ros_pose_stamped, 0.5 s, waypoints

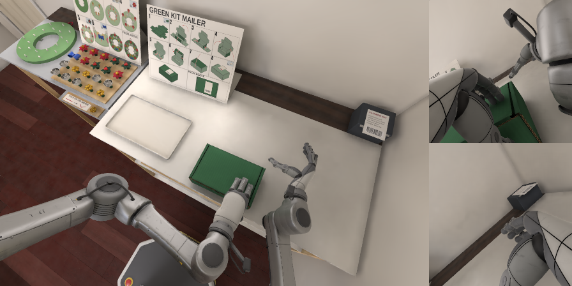R 752 -267 84, 66 67 -34, 71 -70 0, 104, tips 8 -17 130, 25 118 131, 6 119 132, -12 119 129. L 536 -184 75, 43 -3 -90, -90 -8 -43, 68, tips 12 -10 134, 25 -92 135, 6 -96 135, -11 -93 131. Base. Camera 423 -171 728, 35 23 -91, 46 -89 -4
right_pose: {position: {x: 0.7516, y: -0.2671, z: 0.0836}, orientation: {x: -0.755, y: -0.316, z: -0.530, w: 0.224}}
right_gripper: {position: 0.1037}
right_thumb: {thumb_x: 0.0080, thumb_y: -0.0167, thumb_z: 0.1297}
right_index: {index_x: 0.0250, index_y: 0.1182, index_z: 0.1314}
right_middle: {middle_x: 0.0062, middle_y: 0.1186, middle_z: 0.1324}
right_ring: {ring_x: -0.0118, ring_y: 0.1191, ring_z: 0.1286}
left_pose: {position: {x: 0.5358, y: -0.1837, z: 0.0746}, orientation: {x: -0.713, y: 0.665, z: -0.174, w: 0.139}}
left_gripper: {position: 0.0678}
left_thumb: {thumb_x: 0.0119, thumb_y: -0.0099, thumb_z: 0.1340}
left_index: {index_x: 0.0249, index_y: -0.0917, index_z: 0.1355}
left_middle: {middle_x: 0.0063, middle_y: -0.0959, middle_z: 0.1353}
left_ring: {ring_x: -0.0112, ring_y: -0.0926, ring_z: 0.1312}
base: {forward: 0.0000, left: 0.0000, turn_left: 0.000}

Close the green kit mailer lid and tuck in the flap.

right_pose: {position: {x: 0.7413, y: -0.2987, z: 0.1290}, orientation: {x: -0.741, y: -0.265, z: -0.581, w: 0.209}}
right_thumb: {thumb_x: 0.0083, thumb_y: -0.0166, thumb_z: 0.1297}
right_index: {index_x: 0.0250, index_y: 0.1177, index_z: 0.1313}
right_middle: {middle_x: 0.0062, middle_y: 0.1186, middle_z: 0.1323}
left_pose: {position: {x: 0.5339, y: -0.1794, z: 0.0959}, orientation: {x: -0.714, y: 0.665, z: -0.172, w: 0.137}}
left_gripper: {position: 0.0642}
left_thumb: {thumb_x: 0.0124, thumb_y: -0.0103, thumb_z: 0.1333}
left_index: {index_x: 0.0248, index_y: -0.0920, index_z: 0.1354}
left_middle: {middle_x: 0.0063, middle_y: -0.0883, middle_z: 0.1348}
left_ring: {ring_x: -0.0111, ring_y: -0.0919, ring_z: 0.1311}
base: {forward: 0.0000, left: -0.0007, turn_left: 0.000}
